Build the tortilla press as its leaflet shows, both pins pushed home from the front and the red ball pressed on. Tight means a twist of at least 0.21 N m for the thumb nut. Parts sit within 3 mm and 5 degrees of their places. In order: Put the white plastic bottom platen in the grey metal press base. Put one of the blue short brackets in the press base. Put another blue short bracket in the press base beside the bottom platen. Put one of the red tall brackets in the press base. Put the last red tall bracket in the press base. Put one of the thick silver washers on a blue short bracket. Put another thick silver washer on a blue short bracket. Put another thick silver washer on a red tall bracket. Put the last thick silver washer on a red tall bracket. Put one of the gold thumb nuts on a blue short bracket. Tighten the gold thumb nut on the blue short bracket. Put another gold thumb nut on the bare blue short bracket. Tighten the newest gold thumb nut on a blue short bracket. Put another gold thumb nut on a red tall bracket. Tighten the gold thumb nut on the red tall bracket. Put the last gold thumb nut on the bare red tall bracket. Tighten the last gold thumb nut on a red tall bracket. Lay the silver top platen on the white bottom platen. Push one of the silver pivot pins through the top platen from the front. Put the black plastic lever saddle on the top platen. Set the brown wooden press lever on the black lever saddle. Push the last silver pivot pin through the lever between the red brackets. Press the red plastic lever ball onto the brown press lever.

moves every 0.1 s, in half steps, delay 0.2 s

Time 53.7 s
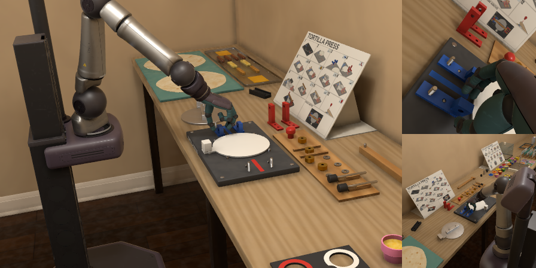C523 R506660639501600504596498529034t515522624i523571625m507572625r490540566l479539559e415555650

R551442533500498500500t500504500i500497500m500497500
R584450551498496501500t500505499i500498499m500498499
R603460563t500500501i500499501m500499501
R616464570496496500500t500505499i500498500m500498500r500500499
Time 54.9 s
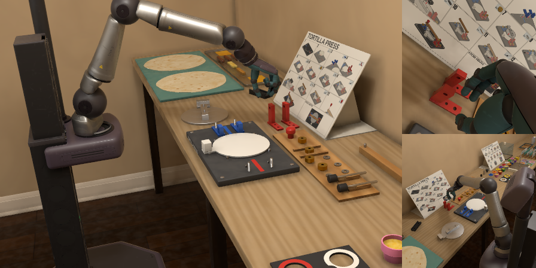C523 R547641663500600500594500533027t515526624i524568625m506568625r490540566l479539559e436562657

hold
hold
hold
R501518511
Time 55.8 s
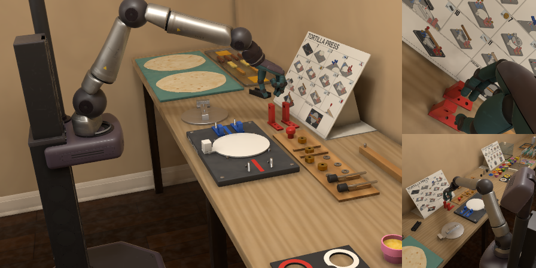C523 R552645668500600500594500534026t515526624i523567625m507568625r490540566l479539559e443566659

R497526499
hold
R497502499
Rt500504500i500496500m500495500
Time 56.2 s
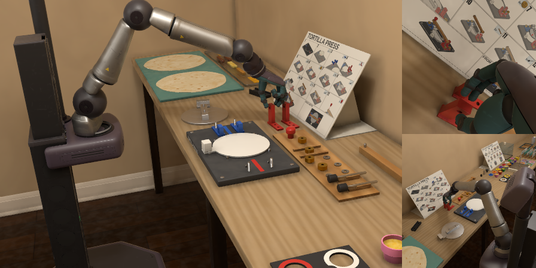C523 R552654670500600500594499534026t515526624i523567625m507568625r490540566l479539559e446568658

hold
Ri500496500m500495500
Rt500503500i500496500m500495500
Rt500503500i500496500m500495500
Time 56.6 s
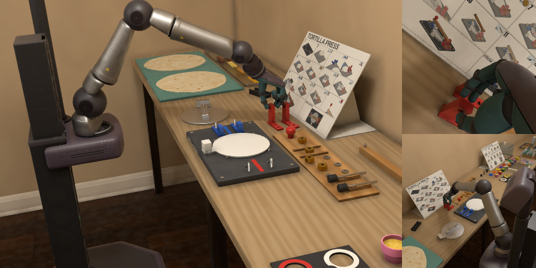C523 R552655670501600501594499534020t515529624i524564625m507564625r490540566l479539559e446568658

Ri500496500m500495500
Rt500503500i500495500m500495500
Rt500499500i500495500m499500500
Ri500499500m500499499
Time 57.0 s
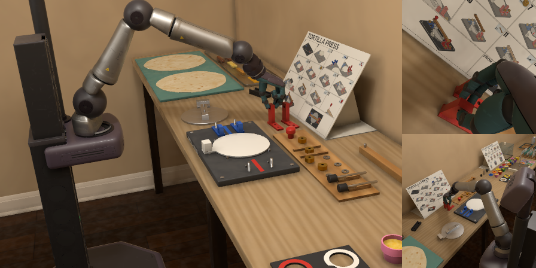C523 R552655670501600501594499534013t515532624i524560625m507559626r490540566l479539559e446568658

Rt500507498i499498499m500496498r500500499
Rt501515496i499496498m500493497r500500497l500500497
Rt502519494i499493497m499491496l501500497
Rt502517495r500500497
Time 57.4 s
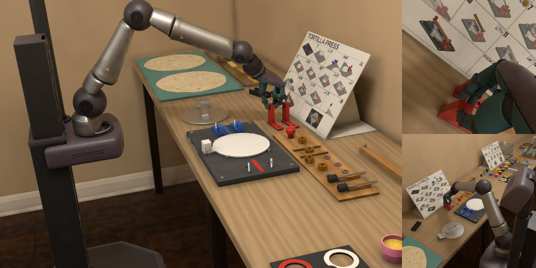C523 R552654670501600501594499534012t515531624i524557626m507557625r490540566l479539559e446568658

Ri499492497r500500497l501501498
Rr500500497l500500498
Rr500500497l500500498
Rr500500497l500500498
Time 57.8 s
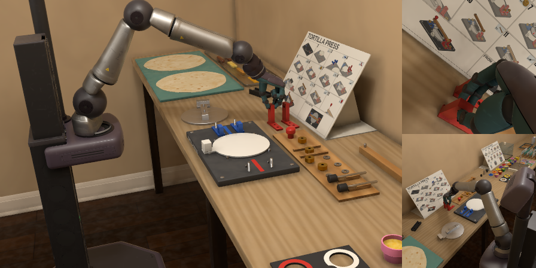C523 R552655670501600501594499534009t515533624i524557625m506557625r490540562l479540556e446568658

hold
R497494499r500501497l500501498
R497480499
R497458499
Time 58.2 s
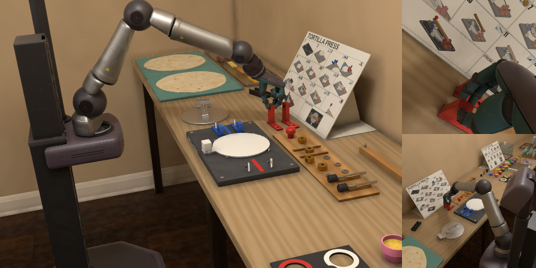C523 R552655670501600501594499534009t515533624i524557625m506557625r490540559l479540553e446568658

R498432492r500501499l500501499
R495412480
R490412441500502500500
R484426403r499501499l500500499
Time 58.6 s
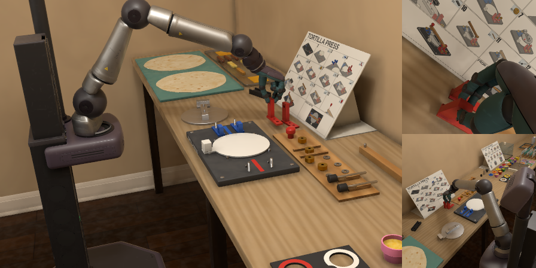C523 R552647669501600501594499534009t515533624i524557625m506557625r490541557l478541552e444567659

R477456370498504501500
R476476357
R473492352501504502500
R474494349
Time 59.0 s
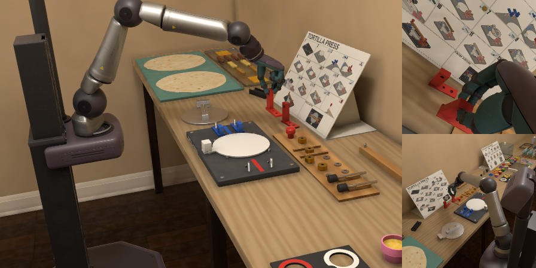C523 R549636650500600500595500532009t515533624i524557625m506557625r490542556l478542551e439564652

R472496350500504500500
R473496352
R473496352500504500500
R474496354500504500500e513524446
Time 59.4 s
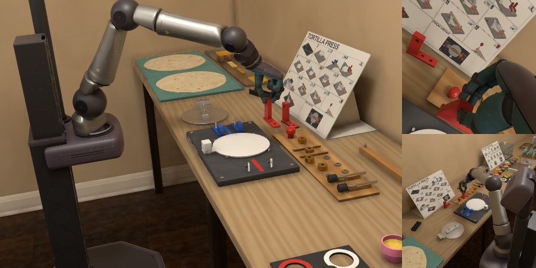C523 R545635627500600500595500531009t515533624i524557625m506557625r490542556l478542551e438565645

R475496360
R475498371
R478504393498502501500
R483514418
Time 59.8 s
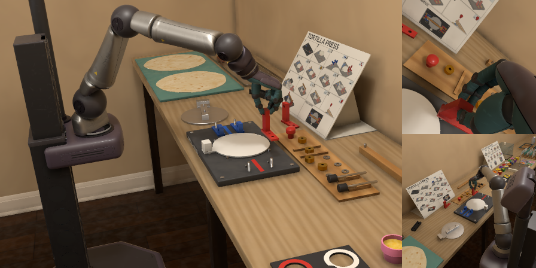C523 R540635600500600500596500529009t515533624i524557625m506557625r490542556l478542551e440570633

R489524453
R494528478
R498522497
hold
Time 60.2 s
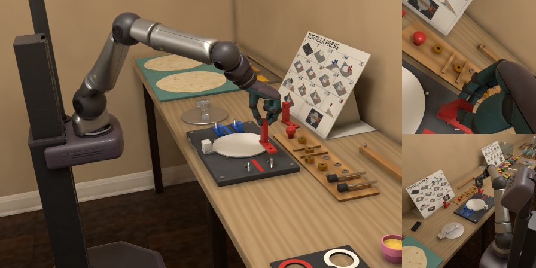C523 R538638589499600500596501528009t515533624i524557625m506557625r490542556l478542551e441573628

R497502502
hold
hold
hold
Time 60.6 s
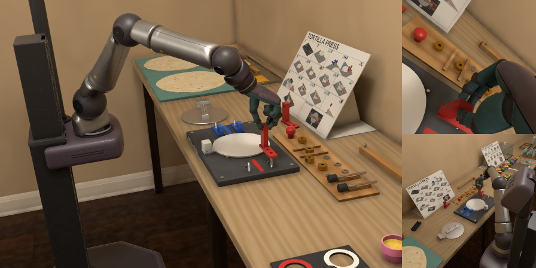C523 R538640589499600500596501528009t515533624i524557625m506557625r490542556l478542551e442573627

hold
hold
R498496504
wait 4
R498498501499500498500
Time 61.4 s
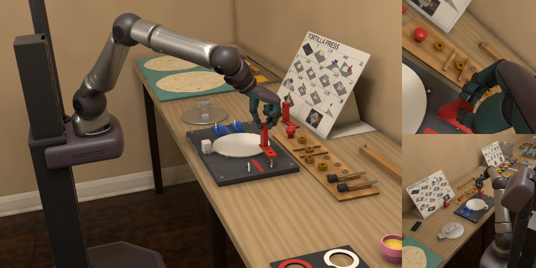C523 R538640589499600500596501528009t515533624i524557625m506557625r490542556l478542551e442573627

R497502499
R496504500498500497500
R496506500496500498500
R497506502496500498500
R497510502
R498510501499500498500
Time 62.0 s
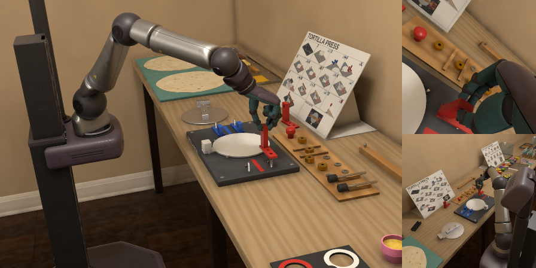C523 R538641589501600499596500528009t515533624i524557625m506557625r490542556l478542551e441573627

R497510499
R497508499
R498506501
R498506501
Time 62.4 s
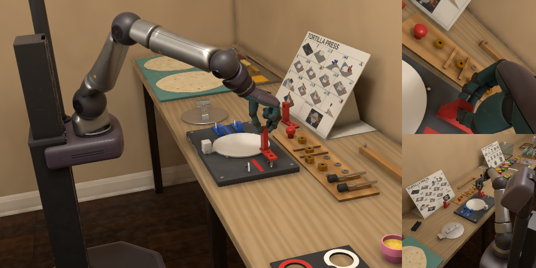C523 R538643589502600498596499528009t515533624i524557625m506557625r490542556l478542551e441573627

R498508501
R498510501
R498512501
R498512501
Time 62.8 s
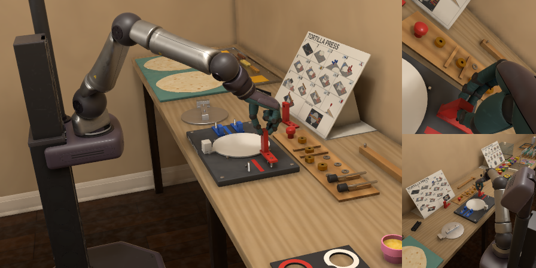C523 R538645588502600498596499528009t515533624i524557625m506557625r490542556l478542551e441573627

R497512502
R497510502
R497510502
R498510501
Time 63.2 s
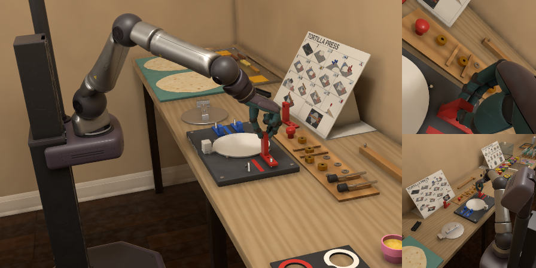C523 R538647588502600498596499528009t515533624i524557625m506557625r490542556l478542551e442573627

R498512501
R498508501
hold
hold
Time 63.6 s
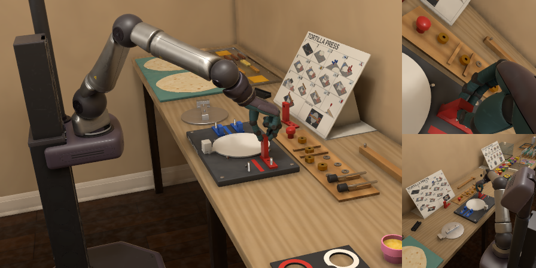C523 R538649588502600498596499528009t515533624i524557625m506557625r490542556l478542551e442574626

R498504501t501508498i499496499m500496499
Rt501500500i500500501m500499500
Rt500498500i500502500m500502500
Rt500496500i500504500m500504500
Rt500490500i501513500m500513500r500499502l500499501
Rt500489500i500513500m500513500r500499506l501497503
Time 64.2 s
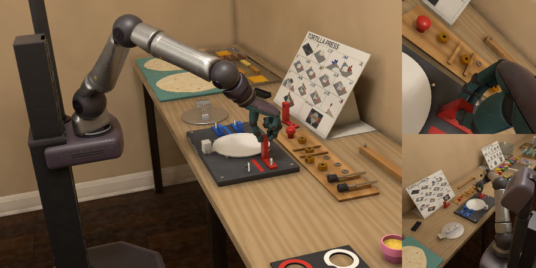C523 R538650588502600498596499528012t516531624i524558626m506558626r490542556l478542551e442574626

Rt500494500i499509500r500500505l501498505
Rm500503500r500499503
Rt500501500r500500502
Rr500500502l500501503
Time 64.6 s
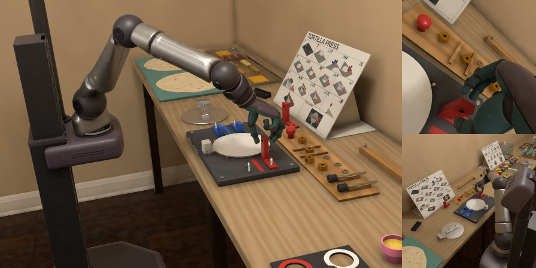C523 R538650588502600498596499528035t515521624i524571626m506571625r490541561l478539554e442574626

Rr500500502
Rr500500502l500500502
Rr500500502l500500501
Rr500500502l501500501
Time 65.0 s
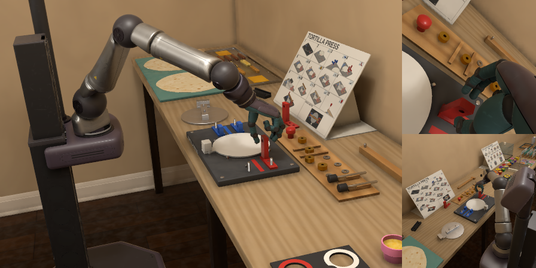C523 R538650588502600498596499528034t516522624i523571626m506571625r490541564l478540558e442574626

Rl501500501
Rr500499501
R497486502l500499501
R497464502
R503450521
R516454556500498500500
R529470596500496500500
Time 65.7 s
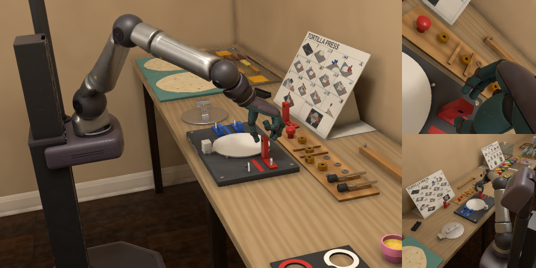C523 R538647588502600498596499528034t516522624i523571626m506571625r490540566l478539560e441573627

R538484623501494502500
R542488637501494502500
R542490642501494502500
R543492644500492500500
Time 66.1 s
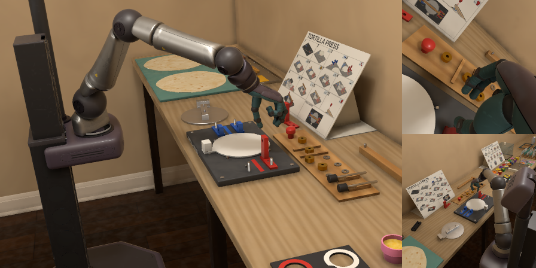C523 R543643601501600498595499530034t516522624i523571626m506571625r490540566l478539560e442571633

R543490644502492499500
R545492643502492499500
R544492641503492501500
R542492637
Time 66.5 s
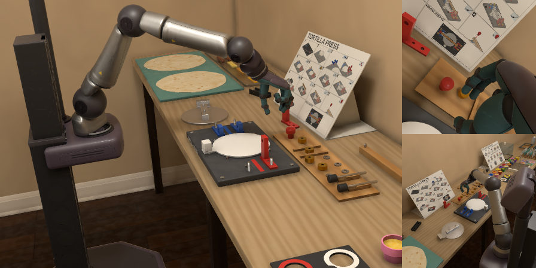C523 R550641626501600498594500534034t516522624i523571626m506571625r490540566l478539560e444569642

R539492630501494502500
R534492616500494500500
R529494599
R523496577502496499500
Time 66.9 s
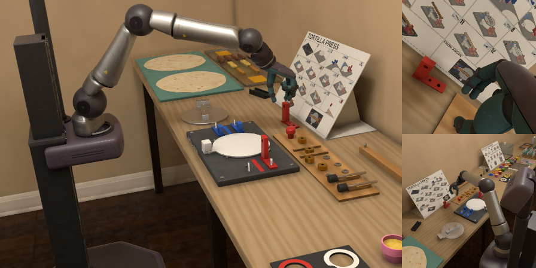C523 R558640650500600499593500538034t516522624i523571626m506571625r490540566l478539560e448571651

R517496557
R510498538
hold
hold
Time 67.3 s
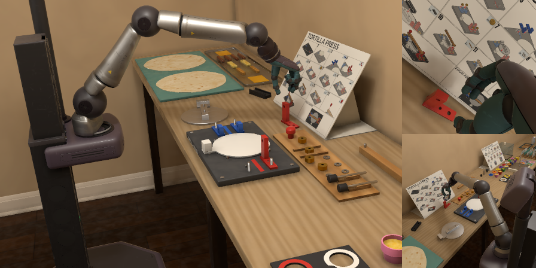C523 R563640665500600500592500540034t516522624i523571626m506571625r490540566l478539560e452573657

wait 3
R499498498
R498500497
hold
hold
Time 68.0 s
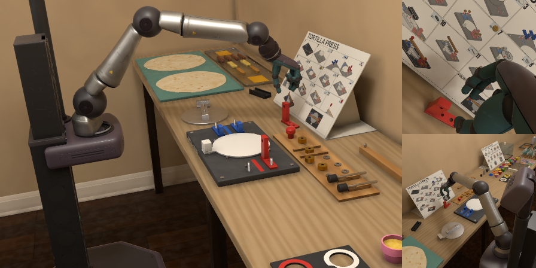C523 R564639667500600500592500540034t516522624i523571626m506571625r490540566l478539560e453574658

hold
R500516512
R502536524500498500500
R502560529
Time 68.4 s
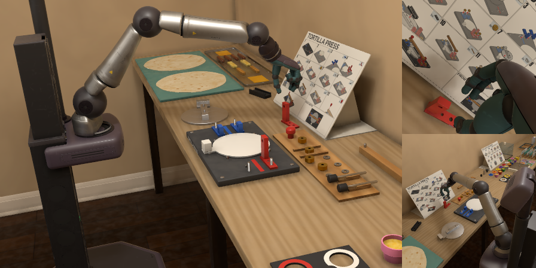C523 R564640667500600500592500540034t516522624i523571626m506571625r490540566l478539560e453574657

R504568523e520518514
R501562513
R499546505
R498526501
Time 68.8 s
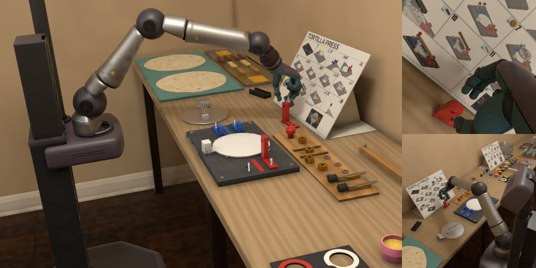C523 R565649671500600500591500541034t516522624i523571626m506571625r490540566l478539560e455576659

R497512499
hold
Rt499505500i500494500m500495500
hold
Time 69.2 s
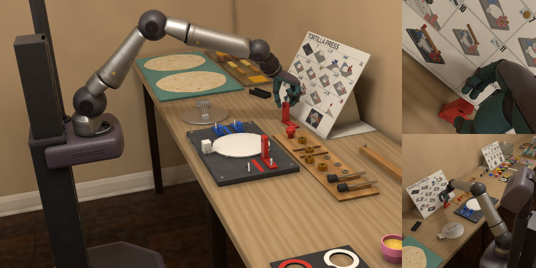C523 R565654672500600500591500541034t516522624i523571626m506571625r490540566l478539560e456577659

Rt500505500i500494500m500495500
Rt500504500i500494500m500495500
Rt500504500i500494500m500495500
Rt500504500i500494500m500495500
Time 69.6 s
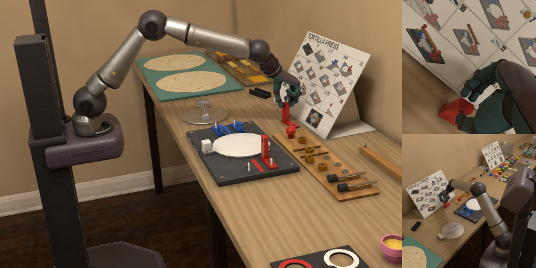C523 R565655672500600500591500541023t515527624i523565626m506566625r490540566l478539560e456577659

Rt500504500i500494500m500494500
Rt500504500i500494500m500495500
Rt500504500i500498500m500494500
Rt500499500m500497500
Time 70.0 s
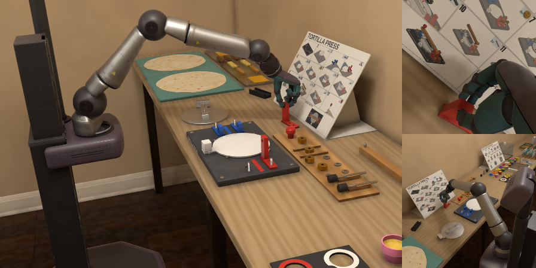C523 R565654672500600500591500541012t515531624i524558626m506559626r490540566l478539560e456577659

Rt501507498i499495498m500497498l501500499
Rt501514495i499491497m499495496r500500497l501500497
Rt502520493i498490496m499493495
Rr500500497l501500497
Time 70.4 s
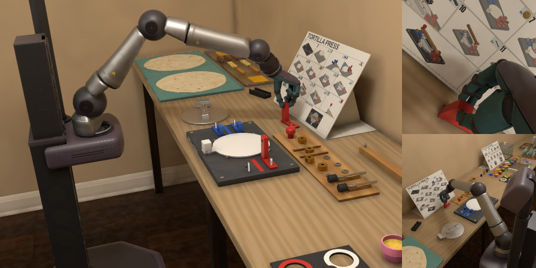C523 R565654672500600500591500541010t515531625i524556626m507557626r490540566l479539559e456577659

Rm500492497r500500497l501501497
Rt502517495
Rr500500497l500500498
Rr500501497l500500498
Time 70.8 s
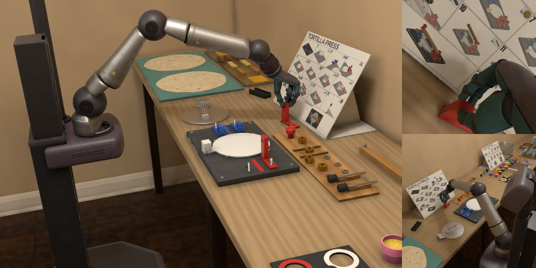C523 R565655672500600500591500541009t515533624i524556626m507557625r490540561l479540555e456577659

R499494498
R499480498
R497462499m499492496r500501498l500501498
R495434503
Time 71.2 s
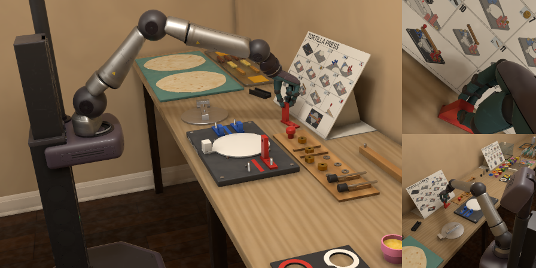C523 R565654672500600500591500541009t515533624i524556626m507557625r490540559l479540553e456577659

R489414513
R473406538t503518494r500501499l500501499
R456412564
R441436582
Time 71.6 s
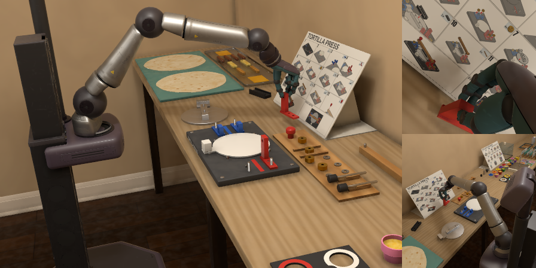C523 R564643673500600500591500541009t515533624i524556626m506557625r490541557l478541551e454575660

R438462586r499501499
R444484576
R455494562
R470496540
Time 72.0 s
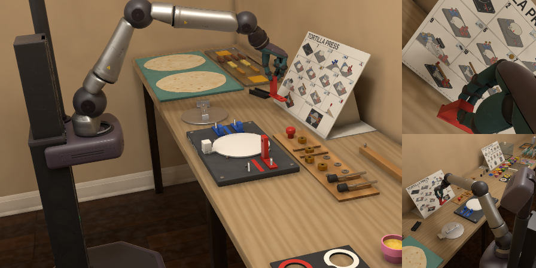C523 R555633686500600500591500541009t515533624i524556626m506557625r490542556l478541551e445568666

hold
R495498503
hold
hold
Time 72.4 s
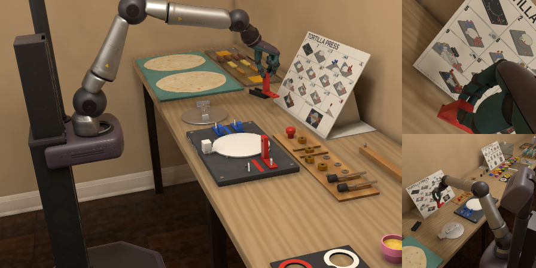C523 R550633693500600500591500541009t515533624i524556626m506557625r490543556l478541551e440565669

B500498500
B499492500
B497484500
B495474500
